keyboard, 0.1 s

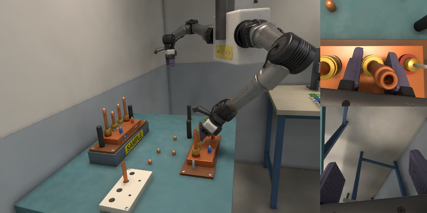R 61 196 1637, 0 100 0, -19 0 98, 94. L 151 446 927, -57 76 31, 47 -1 88, 31. Base. Camera 519, -2 30 95, 100 8 0

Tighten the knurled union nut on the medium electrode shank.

L> z15
